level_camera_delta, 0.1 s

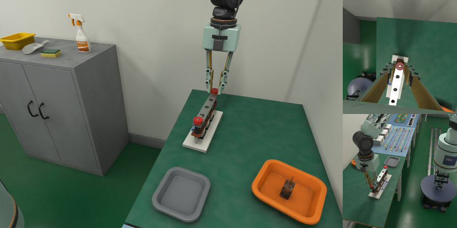R 179 404 798, 0 100 0, 93 0 -37, 28. Base. Camera 543, 0 56 83, 100 0 0

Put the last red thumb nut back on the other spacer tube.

R500502499500541500472 B500500500
